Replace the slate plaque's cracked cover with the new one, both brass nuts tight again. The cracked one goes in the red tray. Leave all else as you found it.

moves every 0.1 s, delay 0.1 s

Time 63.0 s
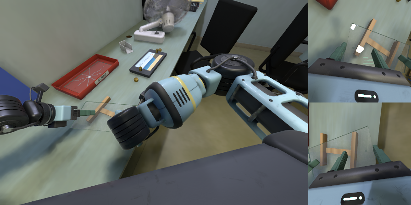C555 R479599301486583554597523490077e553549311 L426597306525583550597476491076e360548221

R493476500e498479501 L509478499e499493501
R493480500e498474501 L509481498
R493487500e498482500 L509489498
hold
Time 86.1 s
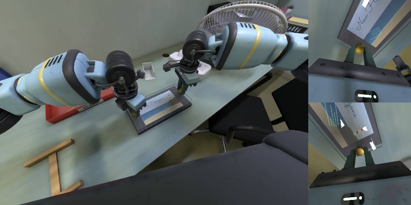C555 R532597335500600500492500600025e602534303 L479597304501600500562500422025e406548277

R500500501500558500500e499496500 L499500499500559500500
R500500501500558500500 L498500499500558500500
R500500501500559500500 L498500499500559500500
R500500501500560500500 L498500499500560500500
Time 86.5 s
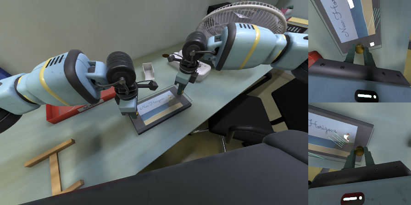C555 R532598335500600499570500571025e601534303 L479597304501600500482500402025e406547277

R500500501500560500500e500498500 L498500500501561500500
R500500501500560500500 L498500500501561500500e498496500
R500500501501561500500 L498500500501561500500
R500500501501559500500 L499500500500559500500
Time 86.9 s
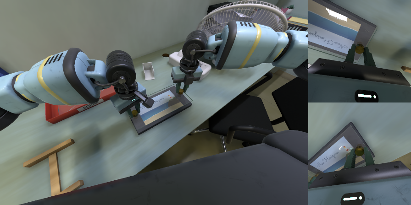C555 R532598335500600499600500491025e601533303 L479597304500600500412500452025e406546278

R500500501500558501500e502499499 L499500500500558500500
R500500501500558501500 L499500500501558500500
R500500501500555500500 L499500500501556499500e498496499
R500500501501547500500 L499500500500547499500
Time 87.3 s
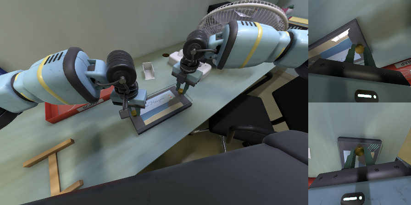C555 R532597335500600499559500419025e601532303 L479597304500600500406500535025e406545278

R500500501501535500500 L499500500500535500500
R500500501500519500500 L499500500500518500500
L499500500500506500500
hold
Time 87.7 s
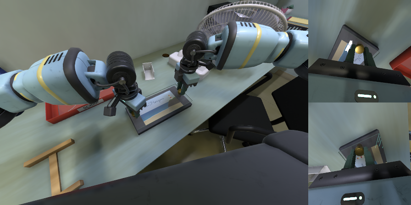C555 R532598335500600500530500405025e601532303 L479597304500600500422499563025e406545278

hold
R500500501501484500511 L499500500500484500511
R500500501501468500500e500499500 L499500500499468500500
R500500501500455500500 L500500500499455500500
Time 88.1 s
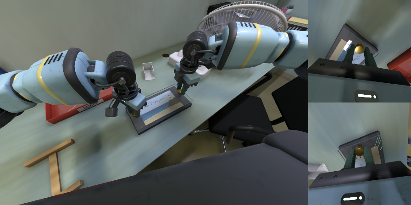C555 R532597335500600500550500414025e602532303 L479597304500600500410500544036e406545277

R500500501500447500500 L500500500500447501500
R500500501501443500500e500500500 L501500500500443501500
R500500501501442500500 L500501500499442500500
R500500500500442499500 L500500500499442500500
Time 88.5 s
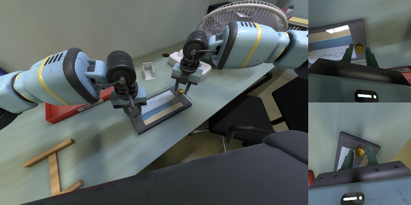C555 R532597335500600500597500477036e602532303 L479597304500600499406500465036e406546277

R500501499500441499500 L500500500500441501500e500499500
R500500500500441500500 L500500500500442501500
R500500500500441500500e500499500 L500500500500442500500
R500500500500442500500 L500500500500442500500
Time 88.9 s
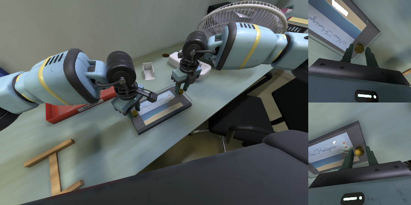C555 R533598335500600500580500560036e601534303 L479597304500600500467500406036e406547277

R500500500500443500500 L500500500500443500500
R500501499500443500500 L500500500499443500500
R500500500500443500500e500499500 L500500500499443500500
R500500500500443500500 L500500500499443501500
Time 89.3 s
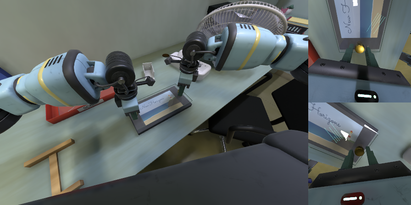C555 R533598335500600500507500600036e602534303 L479597304501600500549499413036e406548277

R500499500500444500500 L500500500500443501500
R500500500500443500500 L500500500500443501500e500500500
R500500500500443499500 L500500500500443500500
R500500500500443499500e500499500 L500500500500443500500
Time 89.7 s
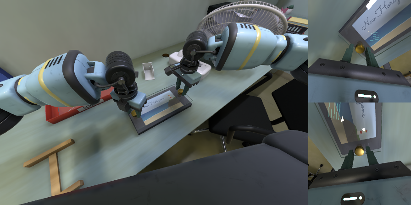C555 R533598335500600500430500572036e602535303 L479597304501600500598500479036e406549277

R500500500500443500500 L500500500499443500500
R500500500500443500500 L500500500499443501500
R500500500500443500500 L500500500500443501500
R500500500500444500500e500500500 L500500500500445501500
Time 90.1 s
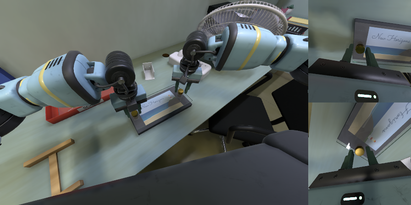C555 R532597335500600500400500495036e602536303 L479597304500600501580500559036e406550277

R500500500500452500500 L500500500500452500500
R500500500500467500484 L500500500500466500484
R500500500500496500500 L500500500500496500500
R500500500500525500500 L500501500500525500500e499495500
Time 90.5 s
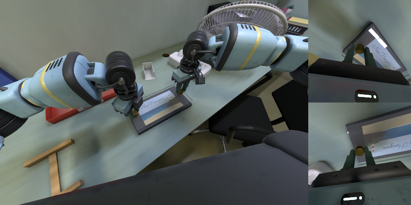C555 R532597335500600500412500453026e602536303 L479597304500600501547499588026e406551277

R501500501500544500500 L500501500500544500500
R501500501500553500500e499495500 L500501500500553500500
R501500501500557500492 L500501499500557500492
R501500501500558500500 L499501499500557500500
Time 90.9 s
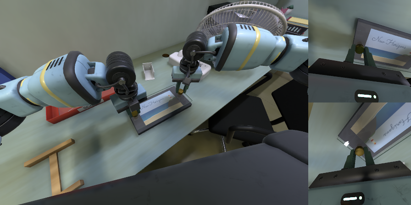C555 R532598335500600500403500524026e602535303 L479597305500600501594500534025e406550277

R501500501500557500500 L499501499500557500500
R501500501500557500500e500497500 L499501499500557499500
R501500501500558500500 L499501499500557499500
R500500501500558500500 L499501499500558500500
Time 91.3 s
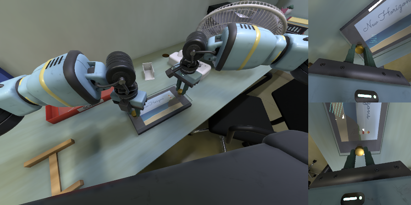C555 R532598335500600500454500589025e602534303 L479597304501600500588499452025e406549277

R500500501500557500500 L499501499500558500500
R500500501500557500500e499497500 L498501499500557500500e499494500
R500500501500558500500 L498501499500557500500
R500500501500558500500 L498501499500557500500
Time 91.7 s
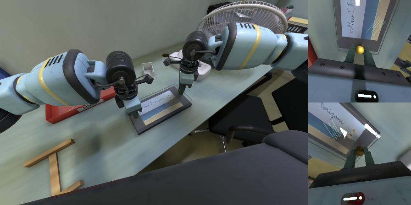C555 R532598335500600500536500593025e602534303 L479597304501600500522500402025e406547277

R500500501500558500500 L498501500500558500500
R500500501500559500500e500498500 L498501500501559500500
R500500501500560500500 L498501500501560500500
R500500501500561500500e500496499 L498500500501560500500e500495500
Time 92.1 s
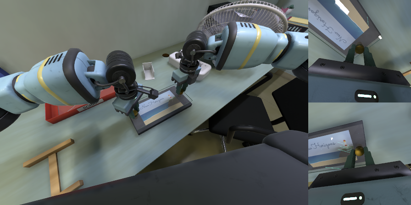C555 R532597334500600500594500533025e601533303 L479596304500600499440500420025e406546278

R500500501500560501500 L498500500501560500500
R500500501500559501500 L498500501501559500500
R500500501500558500500e499496500 L498500501501558500500
R501500501500557500500 L499500501501557500500
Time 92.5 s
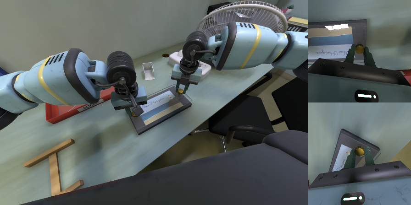C555 R532598335500600499590500457025e601533303 L479597304500600500401500485025e406546278

R501500501501554500500 L499500501500554500500
R501500501500547500500 L499500501500546500500
R501500501500534500500 L499500501500533499500
R501500501501517500500 L499500501500517499500
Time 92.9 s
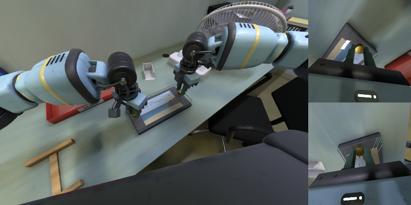C555 R532598335499600500534500406025e602533303 L479598304499600500419500558025e406546278

L499500501500505500500
hold
R501500501500500500500
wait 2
R501500501501485500511 L499500501500485500511
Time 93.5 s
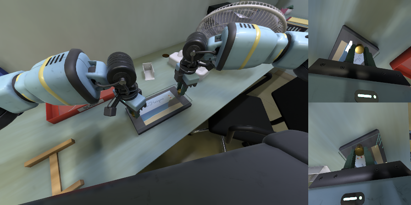C555 R532598335499600499530500405025e602533303 L479598304500600500422500562025e406546278

R501500501501468499500e500498500 L499500501500468500500
R500500500500455499500 L500500500500455500500e501498501
R499500500500447500500 L501500500500447501500
R500500500500443500500 L501499500500443501500
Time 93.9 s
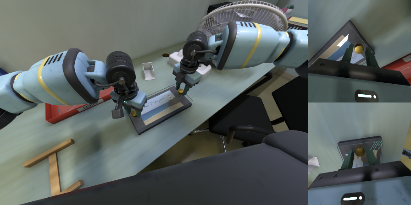C555 R533598335500600500573500431036e602532303 L479597304500600500401500516036e406544278

R501500500500441500500e500500500 L500501499499441500500
R500499500500440500500 L500500500499440500500
R499500500500440500500 L500500500500440500500
R500501500500440499500 L500500500500441501500
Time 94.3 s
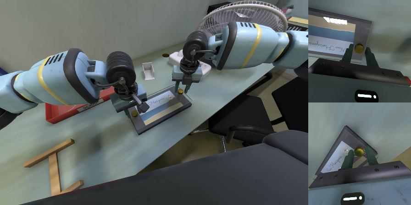C555 R533598335500600499600500501036e602533303 L479597304500600499418499443036e406546277

R501500500501440499500e500500500 L500500500500440501500
R500500500500441500500 L500500500500441500500
R500500500500442500500 L500500500500442500500
R500501500500443500500 L500501500499442500500
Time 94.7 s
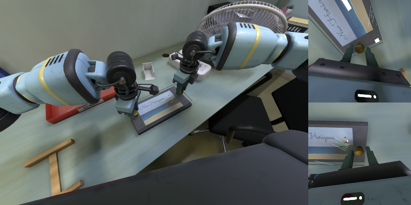C555 R533598335501600500554500584036e602534303 L479597304500600500502500400036e406547277

R500500500500443500500e500499500 L500500500499443500500
R500500500500443500500 L500500500500443500500
R500499500500443500500 L500500500500443501500e500499500
R500500500500443499500 L500500500499442501500
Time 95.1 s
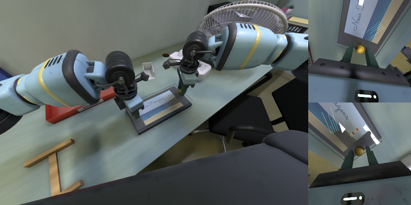C555 R533598335500600500473500596036e602534303 L479597304501600500576499435036e406548277

R500500500500443499500 L500500500499443500500
R500500500500443500500e500500500 L500500500500443500500
R500500500500442500500 L500500500500442501500
R500500500500443500500 L500500500499443501500
